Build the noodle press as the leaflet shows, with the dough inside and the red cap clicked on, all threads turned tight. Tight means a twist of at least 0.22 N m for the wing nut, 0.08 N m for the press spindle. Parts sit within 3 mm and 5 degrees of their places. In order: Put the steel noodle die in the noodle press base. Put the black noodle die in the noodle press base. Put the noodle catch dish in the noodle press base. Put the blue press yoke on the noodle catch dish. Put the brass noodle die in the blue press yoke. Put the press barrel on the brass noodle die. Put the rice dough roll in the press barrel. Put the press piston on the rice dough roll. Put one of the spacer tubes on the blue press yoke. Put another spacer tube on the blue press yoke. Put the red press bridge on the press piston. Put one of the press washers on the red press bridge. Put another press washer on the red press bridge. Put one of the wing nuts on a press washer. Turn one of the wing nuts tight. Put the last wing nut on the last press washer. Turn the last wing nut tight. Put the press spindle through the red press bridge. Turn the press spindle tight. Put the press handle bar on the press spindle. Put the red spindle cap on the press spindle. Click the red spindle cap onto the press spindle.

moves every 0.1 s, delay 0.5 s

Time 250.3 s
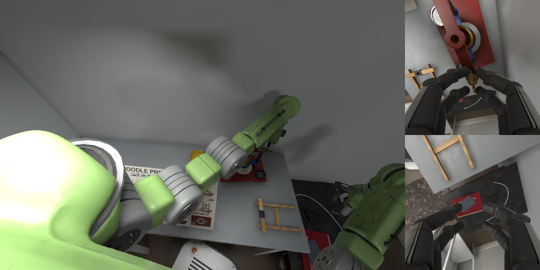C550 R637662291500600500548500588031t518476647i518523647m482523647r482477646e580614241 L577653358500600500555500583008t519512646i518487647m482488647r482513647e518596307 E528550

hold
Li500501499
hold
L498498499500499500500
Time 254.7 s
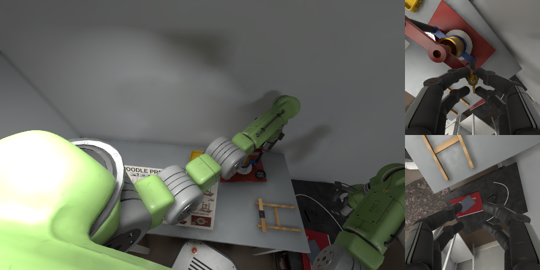C550 R637662291500600500548500588031t518476647i518523647m482523647r482477646e580614241 L577653358500600500589500546007t519512646i518489647m482488647r482513647e518596307 E528550

L498495499500446500500i500498500r500501500
L499497500500447500500i500498501
L498499499500448500500i500498501
L498498500500448500500
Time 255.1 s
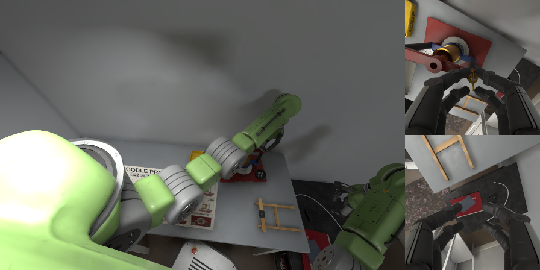C550 R637662291500600500548500588031t518476647i518523647m482523647r482477646e580614241 L577650358500600500589500546005t519512646i518490646m482488647r482511646e517595307 E528550

L498500499500448500500
L498499499500448499500
L498499499500449499500
L498499499500449500500
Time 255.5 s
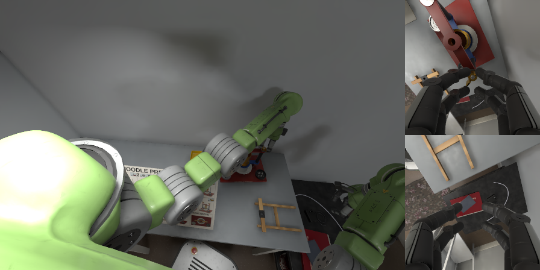C550 R637662291500600500548500588031t518476647i518523647m482523647r482477646e580614241 L577649358500600500532500595007t519512646i518489646m482488647r482511646e517591307 E528550

L499499499500448500500
L499499499500448500500
L498499499499449500500
L498499499500449499500
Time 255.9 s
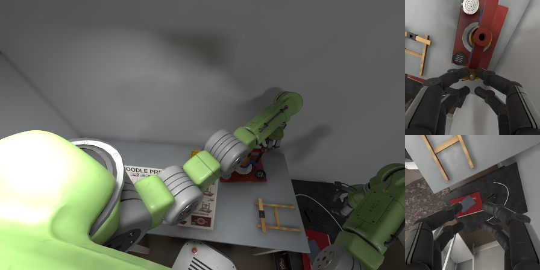C550 R637662291500600500548500588031t518476647i518523647m482523647r482477646e580614241 L576649358500600500459500591007t519512646i518488646m482488647r482512646e517587307 E528550

L498501500500447499500
L497505499500449500500
L497509499500466500500
L498511499500491500500
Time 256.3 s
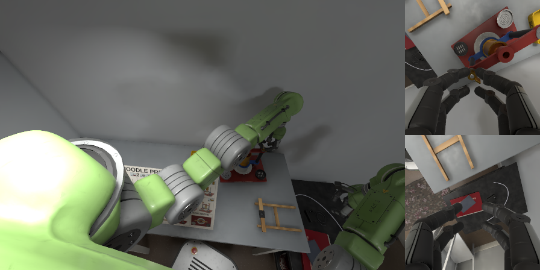C550 R637662291500600500548500588031t518476647i518523647m482523647r482477646e580614241 L577649358499600500408499540007t519512646i518488646m482488647r482512646e518582307 E528550

L499507499500520500500
L498502499500543500500
L498500499500554500500
L498500499500556500500
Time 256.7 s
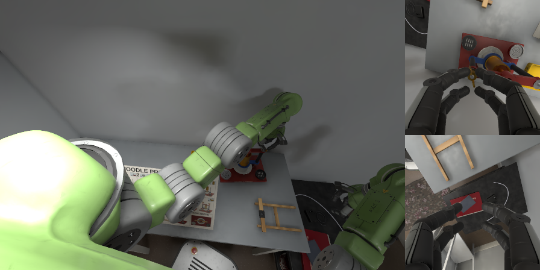C550 R637662291500600500548500588031t518476647i518523647m482523647r482477646e580614241 L576651358500600500403500475008t519512646i518488646m482488647r482512646e518581307 E528550

L498500499500556500500i500502500r500499500
L498500499500556500500
L498500499500556500500i500503499
L497499499500556500500
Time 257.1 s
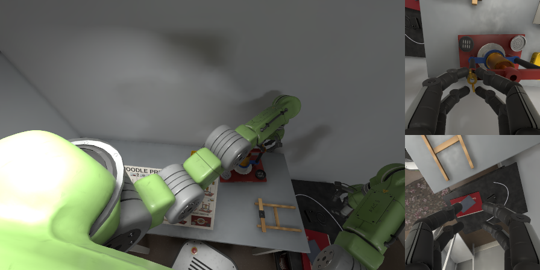C550 R637662291500600500548500588031t518476647i518523647m482523647r482477646e580614241 L577653358500600500403500524009t519512646i518486647m482488647r482513646e517585307 E528550

L497499499500557500500i500504499
L498499500500556499500
L498499500500556499500r500498500
L498499499500556500500
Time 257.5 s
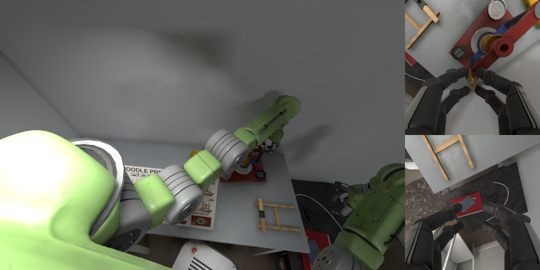C550 R637662291500600500548500588031t518476647i518523647m482523647r482477646e580614241 L577653358500600500449500586009t519512646i518486647m482488647r482513647e518589307 E528550

L498499499501556500500i500504499
L499499499501556500500
L499499499500556500500r500498499
L499499499500552500500
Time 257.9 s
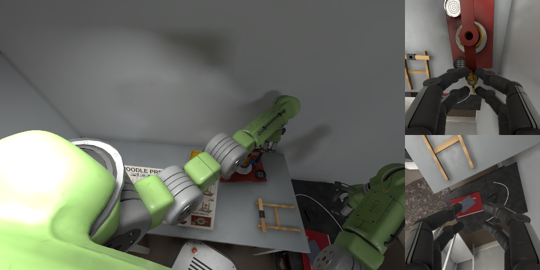C550 R637662291500600500548500588031t518476647i518523647m482523647r482477646e580614241 L576653358500600500528500596009t519512646i518487647m482488647r482513647e517593307 E528550

L498499499500533499500
L498499499500513499500i500502499r500498499
L498499499500503500500
hold
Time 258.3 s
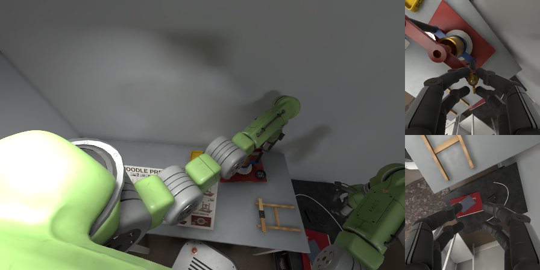C550 R637662291500600500548500588031t518476647i518523647m482523647r482477646e580614241 L577653358500600500589500546007t519512646i518489647m482488647r482513647e518595307 E528550

Lr500497499
L498498499500498500500i500501499
L498494499500490500500
L498490499500479500500
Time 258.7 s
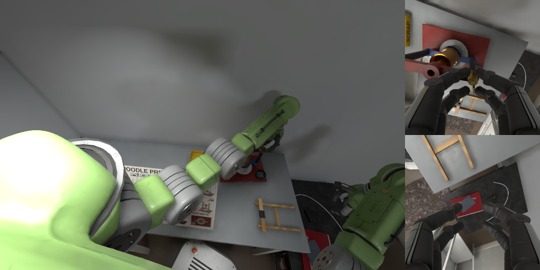C550 R637662291500600500548500588031t518476647i518523647m482523647r482477646e580614241 L577654358500600500598500518007t519512646i518489647m482488647r482513647e517597307 E528550

L498489499500464500500i500500499r500498499
L498490499500451500500i500499500r500501500
L498494499500446499500i500498501
L498498499500447499500
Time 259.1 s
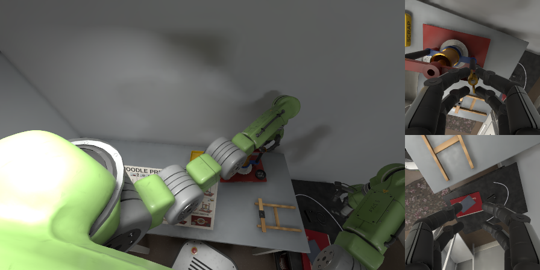C550 R637662291500600500548500588031t518476647i518523647m482523647r482477646e580614241 L576653358500600500597500523006t519512646i518489646m482488647r482512647e518596307 E528550

L498499499500448500500
L499498499500448500500
L499499499500448500500e502494502
L498499499500449500500e501498502
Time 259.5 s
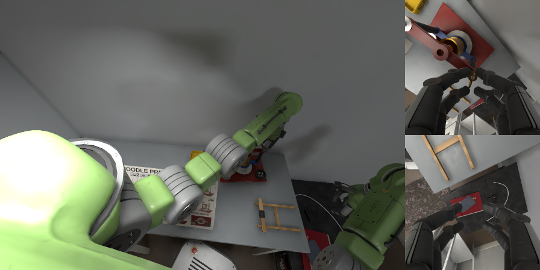C550 R637662291500600500548500588031t518476647i518523647m482523647r482477646e580614241 L577649358500600500565500576007t519512646i518489646m482488647r482511646e517592307 E528550

L498499500500449500500
L498499500500448499500
L498499499499448499500
L498499499499448500500
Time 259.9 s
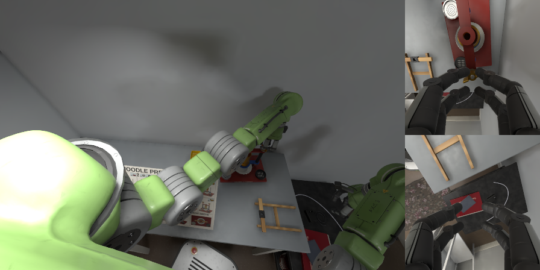C550 R637662291500600500548500588031t518476647i518523647m482523647r482477646e580614241 L577649357500600500496500600008t519512646i518488647m482488647r482511646e517589307 E528550

L498499499500448500500
L498500499500449500500
L498502499500448500500
L498503499500449500500
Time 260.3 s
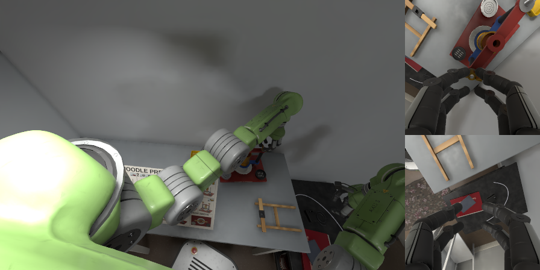C550 R637662291500600500548500588031t518476647i518523647m482523647r482477646e580614241 L577649357500600500429500571008t519512646i518488647m482488647r482511646e517586307 E528550

L498508499500467500500
L498511499500491500500
L498508499500520499500
L498503499500543499500
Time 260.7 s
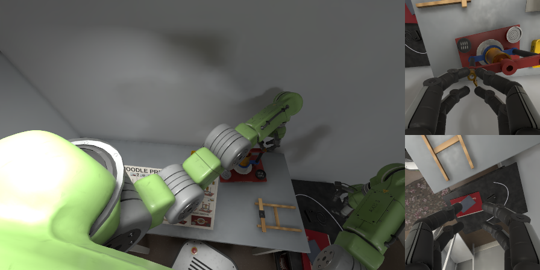C550 R637662291500600500548500588031t518476647i518523647m482523647r482477646e580614241 L577650358500600500400500503008t519512646i518488647m482488647r482511646e517581307 E528550

L498500499500554500500
L498499499500556500500
L498499499500556500500i500502499
L498500499501556500500i500503499r500499500
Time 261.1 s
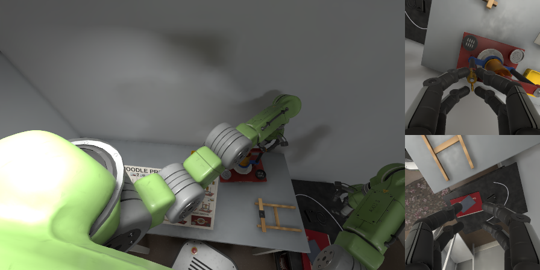C550 R637662291500600500548500588031t518476647i518523647m482523647r482477646e580614241 L577653357500600500401500486009t519512646i518487647m482488647r482512646e518583307 E528550

L498500499501556500500
L498499499500556500500
L498499500500556500500i500503499
L498499500500556500500i500504499
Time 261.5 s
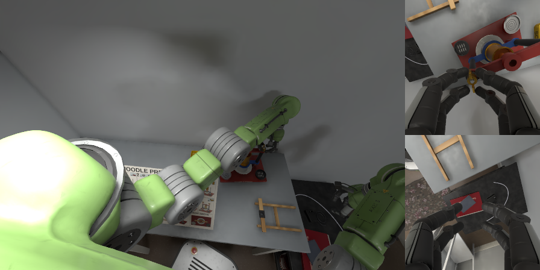C550 R637662291500600500548500588031t518476647i518523647m482523647r482477646e580614241 L577653357500600500420500560010t519512646i518486647m482488647r482513647e517587307 E528550

L498499499500555500500
L498499499500555499500r500498499
L498499499500556499500
L498499499501557500500
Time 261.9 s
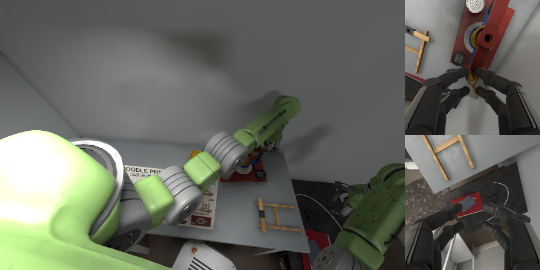C550 R637662291500600500548500588031t518476647i518523647m482523647r482477646e580614241 L577654358500600500488500599009t519512646i518487647m482488647r482513647e517591307 E528550

L499498499501556500500r500497499
L499498499500551500500
L498494499500524500500
L498490499500493500500
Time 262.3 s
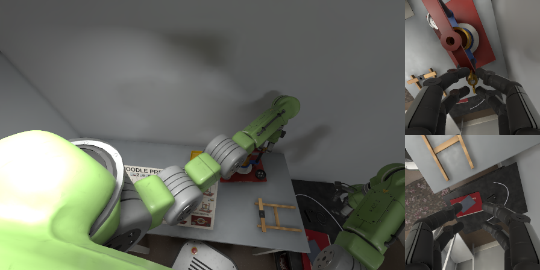C550 R637662291500600500548500588031t518476647i518523647m482523647r482477646e580614241 L576654357500600500563500578007t519512646i518488647m482488647r482513647e517594307 E528550

L498489499500465500500
L498490499500450500500i500501500r500498500
L498494499500446500500i500498500r500501500
L498497499500447500500
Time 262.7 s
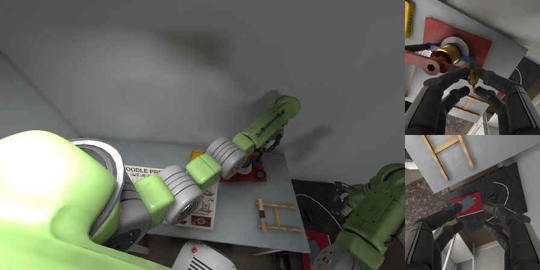C550 R637662291500600500548500588031t518476647i518523647m482523647r482477646e580614241 L577653357500600500597500525007t519512646i518489647m482488647r482513647e518596307 E528550

L498499500500448499500
L498499500500448499500
L498499499500449500500
L498499499500449500500
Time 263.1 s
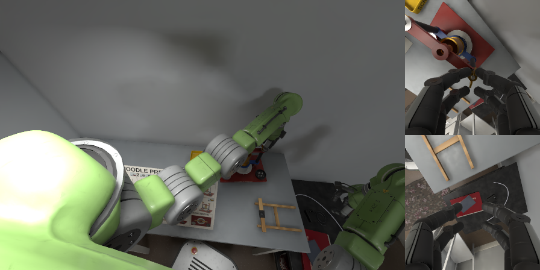C550 R637662291500600500548500588031t518476647i518523647m482523647r482477646e580614241 L577649357500600500565500576006t519512646i518490646m482488647r482510646e518592307 E528550

L499499499500448500500
L498499499500448500500
L498499499500449500500
L498500499500449499500
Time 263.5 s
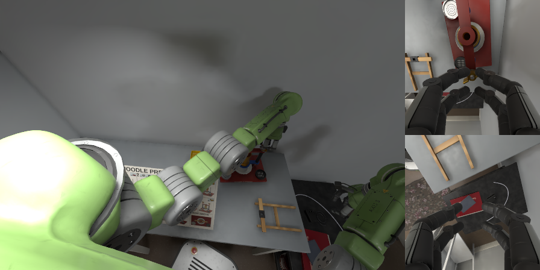C550 R637662291500600500548500588031t518476647i518523647m482523647r482477646e580614241 L576649358500600500496500600008t519512646i518488646m482488647r482512646e517588307 E528550

L498499499500449499500
L498499499499448499500
L498501500499446500500
L498504500500449500500
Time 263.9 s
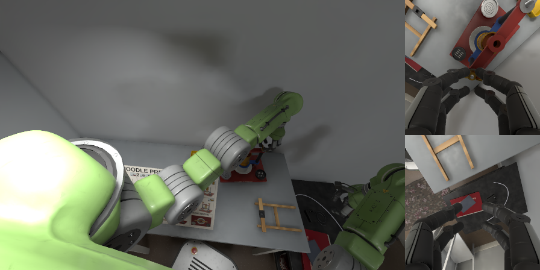C550 R637662291500600500548500588031t518476647i518523647m482523647r482477646e580614241 L576649357499600500429499570008t519512646i518488646m482488647r482512646e517584307 E528550

L498509499500467500500
L498511499500491500500
L498508499500520500500
L498503499500543500500i500501500
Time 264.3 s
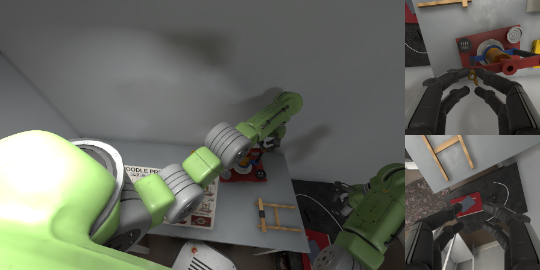C550 R637662291500600500548500588031t518476647i518523647m482523647r482477646e580614241 L577650358500600500400500502008t519512646i518488646m482488647r482512646e517581307 E528550

L498500498500554500500
L498499499500557500500i500502500
L498499499500557500500r500499500
L498499499500556499500i500503500r500499501
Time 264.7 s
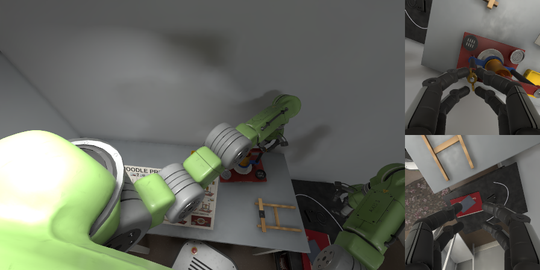C550 R637662291500600500548500588031t518476647i518523647m482523647r482477646e580614241 L576653358500600500401500485009t519512646i518487646m482488647r482512646e518583308 E528550

L498500499500556499500
L498500499501556500500i500503499
L498499499501556500500i500504499
L498499499500556500500r500498499
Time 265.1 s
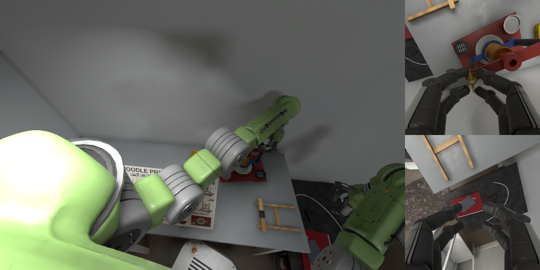C550 R637662291500600500548500588031t518476647i518523647m482523647r482477646e580614241 L577653358499600500420500560010t519512646i518486647m482488647r482513646e518587307 E528550

L498499500500556500500
L498499500500556500500
L498499499500556500500i500503499r500498499
L498499499500556500500
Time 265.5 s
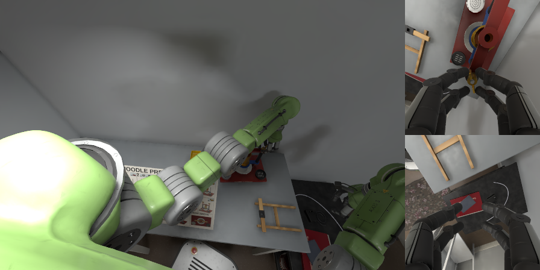C550 R637662291500600500548500588031t518476647i518523647m482523647r482477646e580614241 L577654357500600500488500599009t519512646i518487647m482488647r482513648e517591307 E528550

L498499499501556499500
L498499499500552499500
L498499499500533500500r500498499
L499499499500513500500i500501499
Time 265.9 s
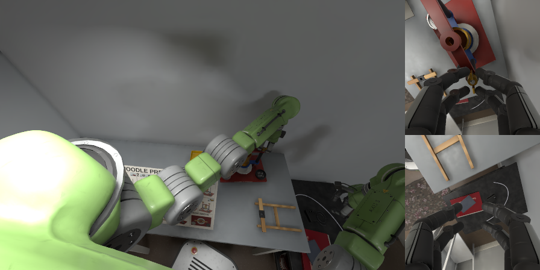C550 R637662291500600500548500588031t518476647i518523647m482523647r482477646e580614241 L576654357500600500563501577008t519512646i518488647m482488647r482512647e517594307 E528550

Lr500497498
L498499499
L498498499500498500500
L498493499500491500500i500501499r500498499
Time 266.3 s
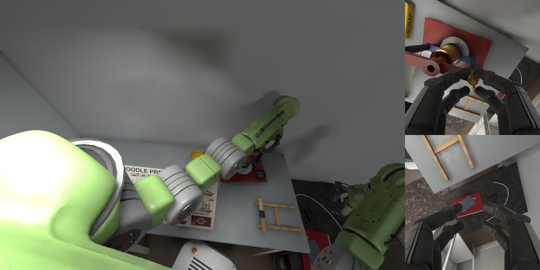C550 R637662291500600500548500588031t518476647i518523647m482523647r482477646e580614241 L576654358500600500598500520007t519512646i518489647m482488647r482513647e518597307 E528550

L498489499500481500500
L498488499500465500500i500499500
L498491499500451500500i500498501r500501501
L498494500500446500500
